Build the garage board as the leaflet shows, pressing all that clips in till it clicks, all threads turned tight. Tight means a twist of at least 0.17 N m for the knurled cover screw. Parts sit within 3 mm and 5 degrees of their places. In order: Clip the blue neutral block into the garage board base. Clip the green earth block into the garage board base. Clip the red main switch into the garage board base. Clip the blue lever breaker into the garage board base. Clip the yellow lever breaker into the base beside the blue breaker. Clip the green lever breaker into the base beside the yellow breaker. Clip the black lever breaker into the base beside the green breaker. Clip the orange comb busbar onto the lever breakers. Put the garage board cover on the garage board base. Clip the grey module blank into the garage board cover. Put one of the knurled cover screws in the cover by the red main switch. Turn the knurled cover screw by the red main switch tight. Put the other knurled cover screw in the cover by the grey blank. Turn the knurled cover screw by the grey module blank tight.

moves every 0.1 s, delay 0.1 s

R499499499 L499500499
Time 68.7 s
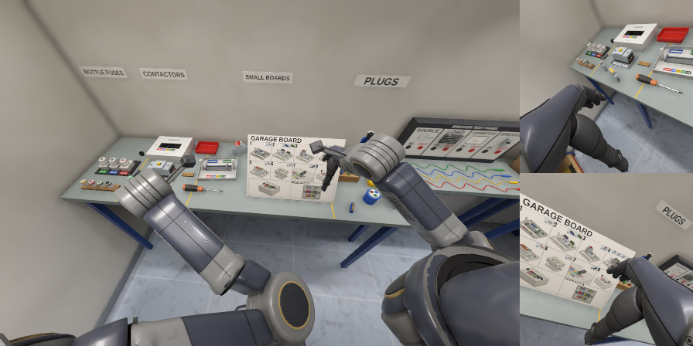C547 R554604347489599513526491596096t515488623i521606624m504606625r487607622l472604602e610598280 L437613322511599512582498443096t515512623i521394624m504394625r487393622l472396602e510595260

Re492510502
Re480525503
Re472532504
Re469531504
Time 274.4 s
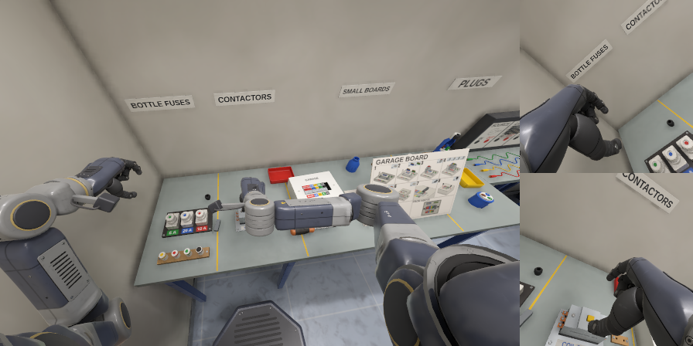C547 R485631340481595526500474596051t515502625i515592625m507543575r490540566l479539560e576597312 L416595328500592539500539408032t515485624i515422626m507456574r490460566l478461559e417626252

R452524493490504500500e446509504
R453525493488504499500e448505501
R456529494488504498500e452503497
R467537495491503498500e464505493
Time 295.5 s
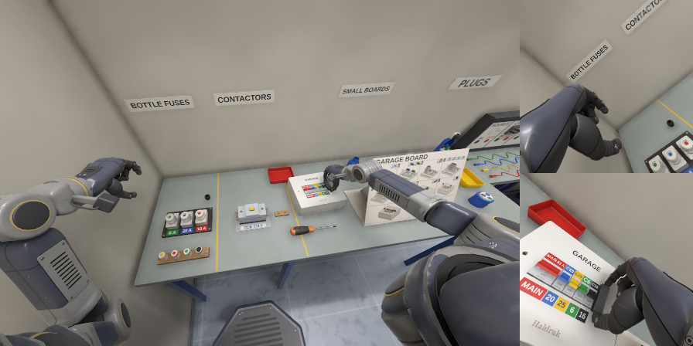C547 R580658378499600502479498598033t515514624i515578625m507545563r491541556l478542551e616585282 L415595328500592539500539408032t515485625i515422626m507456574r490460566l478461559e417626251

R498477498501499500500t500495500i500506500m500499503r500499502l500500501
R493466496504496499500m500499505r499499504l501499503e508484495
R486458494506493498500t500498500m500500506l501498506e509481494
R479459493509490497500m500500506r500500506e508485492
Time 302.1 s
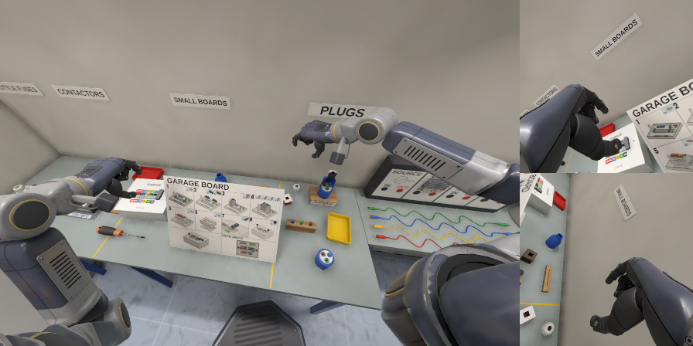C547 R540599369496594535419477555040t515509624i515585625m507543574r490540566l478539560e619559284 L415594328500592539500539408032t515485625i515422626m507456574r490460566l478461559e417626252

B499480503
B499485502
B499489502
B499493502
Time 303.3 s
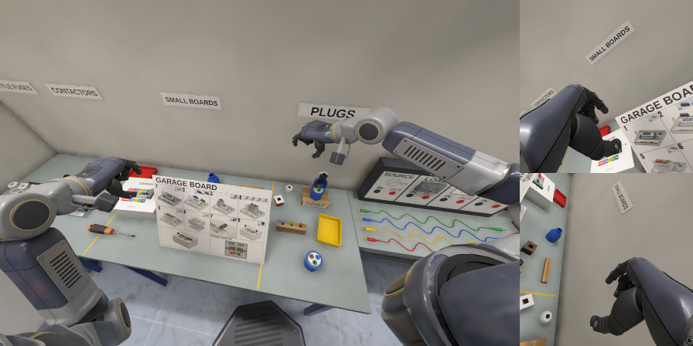C547 R540599369497594535419477554040t515509624i515585625m507543574r490540566l478539560e619559285 L415594328500592539500539408032t515485625i515422626m507456574r490460566l478461559e417626252

R478524494500489498500i500488500
R472531492500486497500t501500500i500499500e490518517
R468536491499484497500t501504500i501496500m500500499r500500499l501500499e487519520
R467538491498483497500t500501500i500497500m499500500r500500501l501500500e483523522
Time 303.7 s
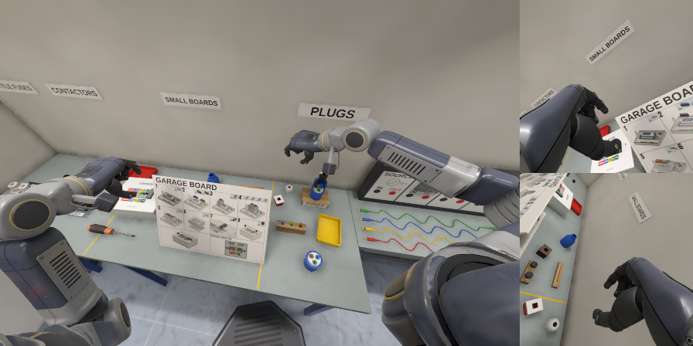C547 R532609367494594534411480542025t515519624i515574625m507543574r490540566l478539560e617565289 L415594328500592539500539408032t515485625i515422626m507456574r490460566l478461559e417626252

R468536492496483497500t499504500e479523524
R469535492493484497500t500501500i500499500r500500501e476521525
R471533492492485496500t500506499i500494499r500500499l500500499e473517526
R472531493491485496500t500502500i500499500r500500499l499500500e470515526
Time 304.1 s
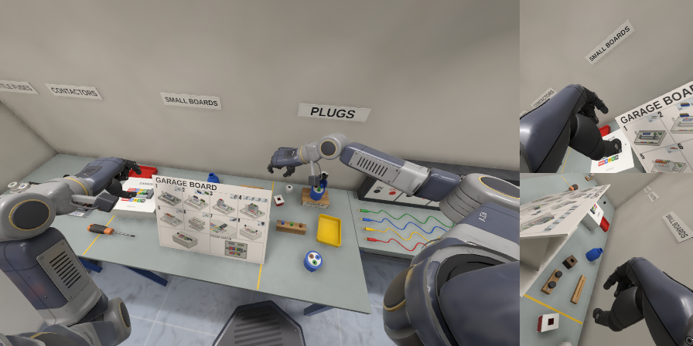C547 R516627363491597524402487516022t515521624i515572625m506543574r490540566l479539560e605576302 L415594328500592539500539408032t515485625i515422626m507456574r490460566l478461559e417626252

R473530495489486496500t500503500i500496500l500500499
R474531495489487496500t500499500i500502500l500500501
R477537494490488497500r500500501
R482543495492490497500t500499500e465519514
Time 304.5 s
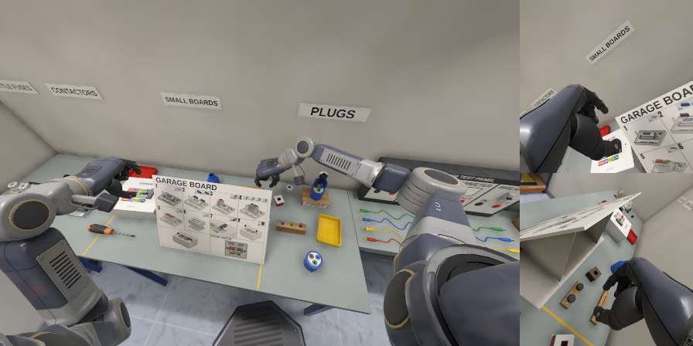C547 R504642360494600506400494497018t515523624i516569625m506543574r490540566l479539560e590584312 L416594328500592539500539408032t515485624i515422626m507456574r490460566l478461559e417626252

R489544497495494498500e471519508
R496541498e481520501
R500532498500499500500e488516498
R501522499l500500499
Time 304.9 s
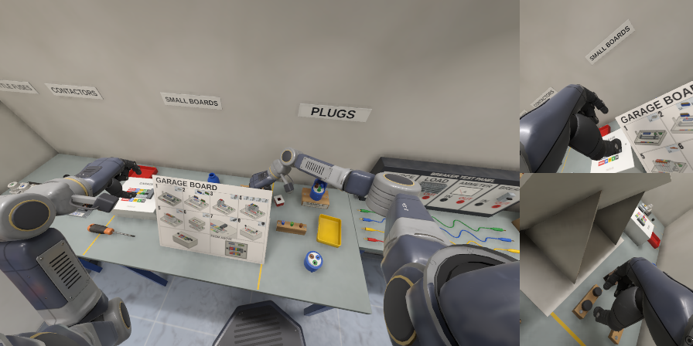C547 R500661358496600499401496489019t515523624i516571625m506543574r490540566l479539560e581591313 L416594328500592539500539408032t515485625i515422626m507456574r490460566l478461559e417626251

R500510499
R500502499
hold
hold
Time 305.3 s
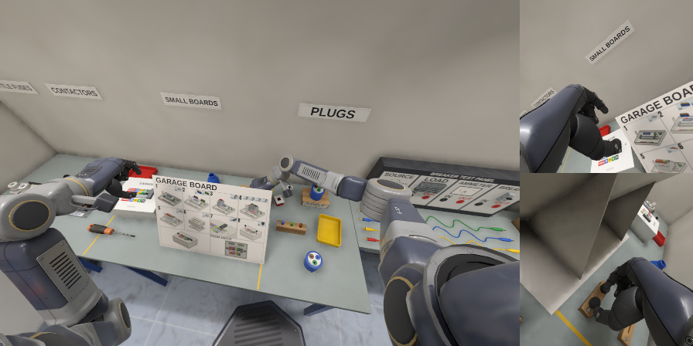C547 R500665358496600499401496489020t515522624i516571625m506543574r490540566l478539559e580593313 L416594328500592539500539408032t515485625i515422626m507456574r490460566l478461559e417626251

hold
hold
hold
R501500499
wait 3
R501507499500501500500
R501514500
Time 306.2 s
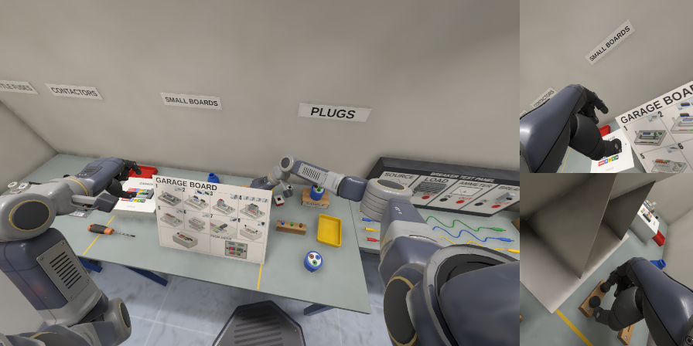C547 R501665359496600499401496489020t515522624i516571625m506543574r490540566l478539559e580593313 L416594328500592539500539408032t515485625i515422626m507456574r490460566l478461559e417626251

R500516500
R500513499
R500507499
hold
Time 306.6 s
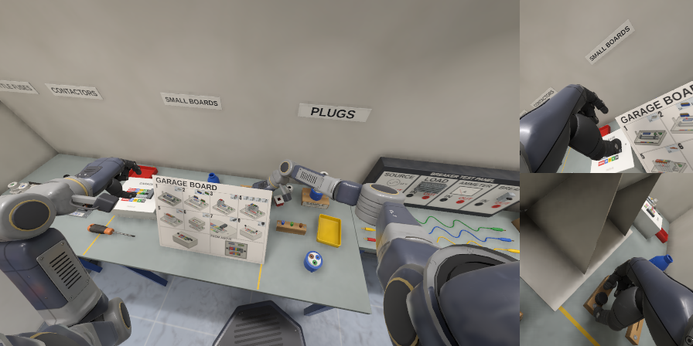C547 R501672359496600499401496490020t515522624i516571625m506543574r490540566l478539559e578597312 L416594328500592539500539408032t515485625i515422626m507456574r490460566l478461559e417626251

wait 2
Rt500504500i500497500
hold
Rt500504500
Rt500503500i500497500
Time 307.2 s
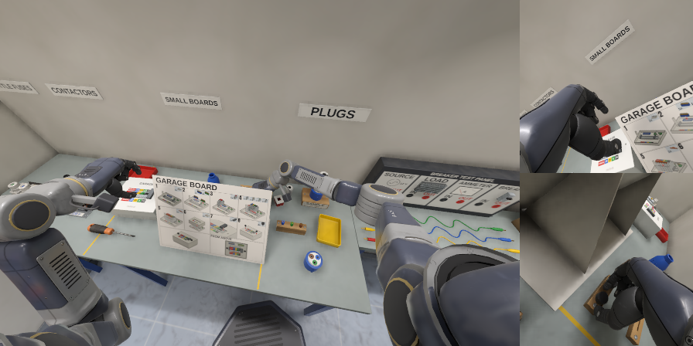C547 R501672359496600499401496490016t515525624i516569625m506543574r490540566l478539559e577597312 L416594328500592539500539408032t515485625i515422626m507456574r490460566l478461559e417626251

Rt500503500i500497500
Rt499503500i499497500
Rt499503500i499496500
Rt500503500
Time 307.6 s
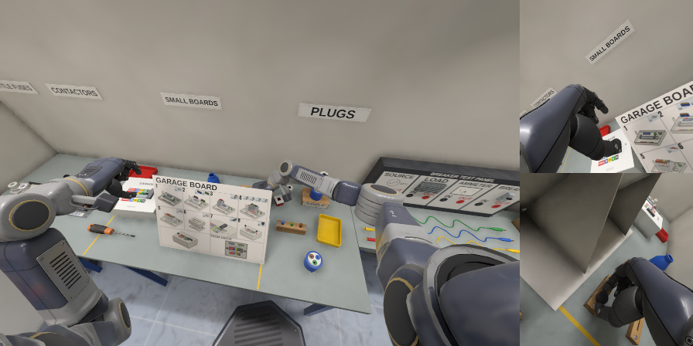C547 R501672359496600499401496490010t515529624i515566625m506543574r490540566l478539559e577597312 L416594328500592539500539408032t515485625i515422626m507456574r490460566l478461559e417626251

Rt500503500i500496500
Rt500501500i500498500
Rt501505498i501494498m500500499r500500498
Rt501510497i502489497m501500497r500500497l501500497
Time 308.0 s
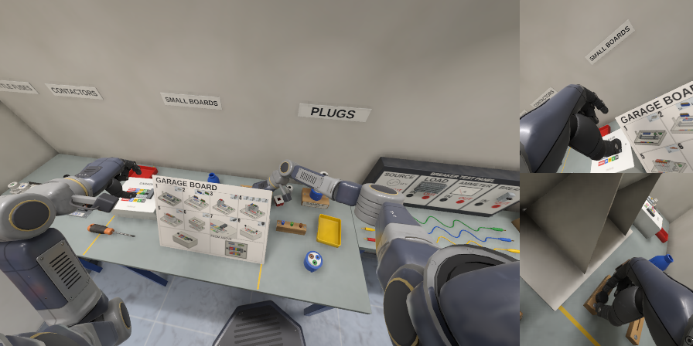C547 R501672359496600499401496490009t515530624i515564626m506543574r490540566l478539559e577597312 L416594328500592539500539408032t515485625i515422626m507456574r490460566l478461559e417626252

Rt501512496i502488496
Rt501512497m500500497r500500497
Rm500500497r500500497l501501497
Rm500500497r500500497
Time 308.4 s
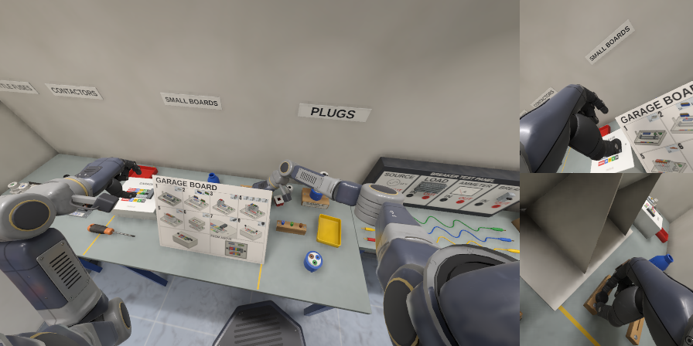C547 R501672359496600499401496490007t515531624i516562625m506543570r490540563l479539556e577597312 L416594328500592539500539408032t515485625i515422626m507456574r490460566l478461559e417626251

Rm500500497r500500497
R500497499m500500497r500500497l500500498
R500492499
R501486499m500500497r499501498l500500498
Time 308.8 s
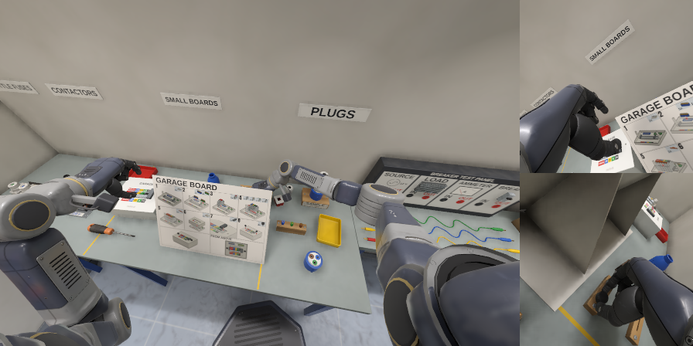C547 R500671359496600499401496490007t515531624i516562625m507543566r491540559l479540553e577597312 L416594328500592539500539408032t515485625i515422626m507456574r490460566l478461559e417626251

R501483499e505490504
R500477498e507487504
R500467499m500501499r500501499l500501499e509483505
R502457499e511479505
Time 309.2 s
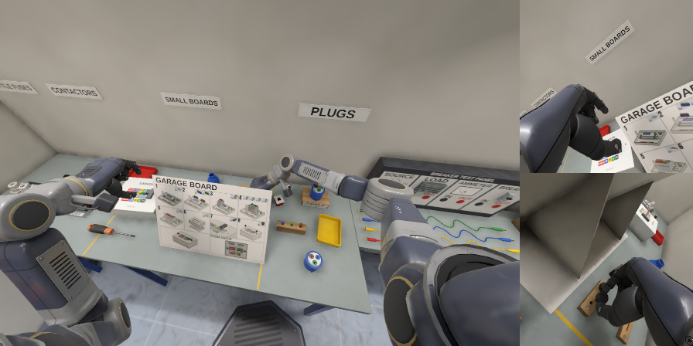C547 R500662359496600500401496490007t515531624i516563625m507543564r490541558l479540552e580593313 L416594328500592539500539408032t515485625i515422626m507456574r490460566l478461559e417626251

R504450500e512475505
R509448501500501500500m500501499r500501499l500501499e514474503
R516449502500502500500e517476499
R524452503500503500500e520477495
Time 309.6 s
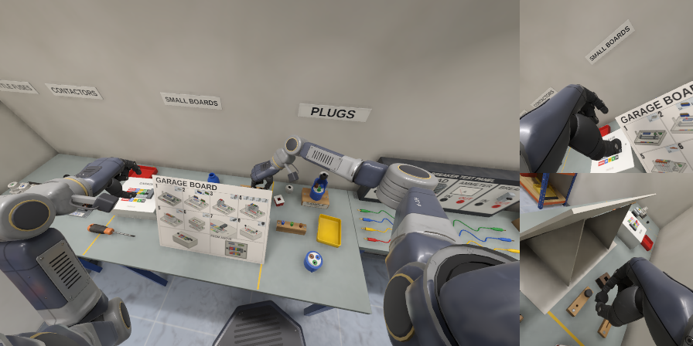C547 R503641360496600500401496491008t515531624i516563625m507545563r490542557l478541551e587582314 L416594328500592539500539408032t515485625i515422626m507456574r490460566l478461559e417626252

R531455504499504500500e522477492
R534457505499505500500e521480490
R535458506500505500500e520479489
R535459506500504500500e517479490
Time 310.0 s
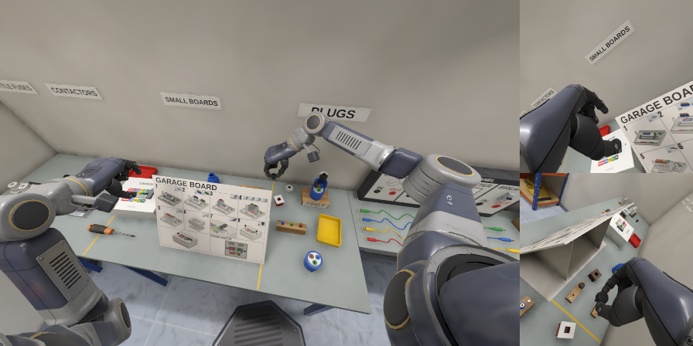C547 R519619362496600500400496498008t515531624i516563625m507545563r490542556l478542551e599570309 L415594328500592539500539408032t515485625i515422626m507456574r490460566l478461559e417626251

R535459505500504500500e515480490
R534460505500504500500e513482490
R531462505499504500500e510483491
R526469504499504500500e507485494
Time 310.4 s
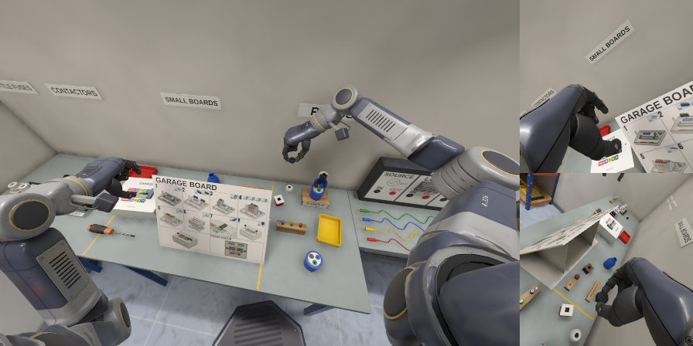C547 R532604365496600501400496504008t515531624i516563625m507545563r490542556l478542551e604563306 L415594328500592539500539408032t515485625i515422626m507456574r490460566l478461559e417626252

R519477503e504489495
R511486501500501500500e501493499
R504494500
hold
